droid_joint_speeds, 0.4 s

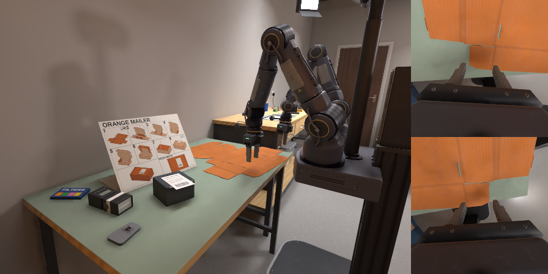R joints -5 25 -10 133 -33 24 32, 320 -211 88, 0 5 -100, -9 -99 -5, 60. L joints -10 32 -1 127 -35 29 36, 351 148 87, 0 -5 -100, -8 -100 5, 60. Torso joints 508. Base. Camera -46 1089 415, 57 -79 -23, -81 -59 2

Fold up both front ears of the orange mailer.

[0.02, 0.36, -0.18, -0.02, -0.16, -0.39, 0.08, 0.45, 0.00, 0.30, -0.17, -0.02, -0.16, -0.31, 0.09, 0.45, 0.000, 0.000, 0.000, 0.000]
